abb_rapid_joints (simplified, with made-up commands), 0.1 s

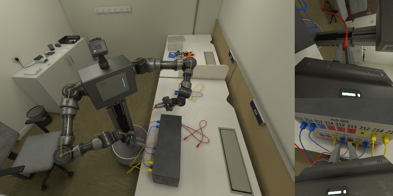R joints 60 31 -86 119 -36 -36 -106, 459 7 195, 34 67 -67, 93 -35 12, 25. L joints 84 65 -113 116 -52 50 -102, 272 264 250, -59 -70 -41, -56 -1 83, 12. Torso joints 809. Base. Camera 925 -138 1127, -63 31 -71, 52 85 -9
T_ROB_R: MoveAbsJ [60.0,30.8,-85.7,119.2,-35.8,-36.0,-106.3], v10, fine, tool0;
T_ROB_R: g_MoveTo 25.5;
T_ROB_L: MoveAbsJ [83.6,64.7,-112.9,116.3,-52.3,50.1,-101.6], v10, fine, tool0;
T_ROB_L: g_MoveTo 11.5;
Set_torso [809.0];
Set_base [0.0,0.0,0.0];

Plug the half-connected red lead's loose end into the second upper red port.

T_ROB_R: MoveAbsJ [67.9,29.5,-84.7,117.3,-41.2,-22.3,-114.2], v400, fine, tool0;
T_ROB_L: MoveAbsJ [84.8,58.1,-110.3,112.3,-51.4,52.6,-93.2], v300, fine, tool0;
T_ROB_L: g_MoveTo 0.0;
